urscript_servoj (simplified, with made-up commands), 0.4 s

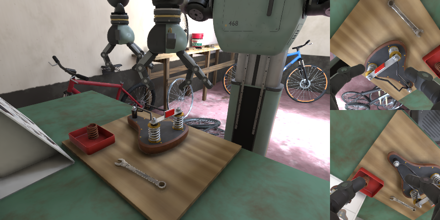R joints 130 57 -125 120 -79 17 16, 454 -321 230, 1 -1 -100, -67 74 -1, 60, tips 0 -40 137, 23 102 129, 0 38 139, -23 103 129. L joints 116 0 -112 83 -70 28 -56, 530 -51 229, 0 -1 -100, 65 -76 1, 60, tips 0 39 137, 23 -103 129, 0 -38 139, -23 -102 129. Torso joints 764. Base. Camera 891 248 368, -70 -59 -40, -65 76 0
right: servoj([2.2673, 0.9962, -2.1892, 2.0924, -1.3839, 0.2896, 0.2791])
right: rq_move(134)
right: set_thumb([0.000, -0.040, 0.137])
right: set_index([0.023, 0.102, 0.129])
right: set_middle([0.000, 0.038, 0.139])
right: set_ring([-0.023, 0.103, 0.129])
left: servoj([2.0192, -0.0057, -1.9582, 1.4519, -1.2227, 0.4918, -0.9799])
left: rq_move(134)
left: set_thumb([0.000, 0.039, 0.137])
left: set_index([0.023, -0.103, 0.129])
left: set_middle([0.000, -0.038, 0.139])
left: set_ring([-0.023, -0.102, 0.129])
set_torso([0.764])
set_base([0.000, 0.000, 0.0000])

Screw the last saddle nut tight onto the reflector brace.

halt
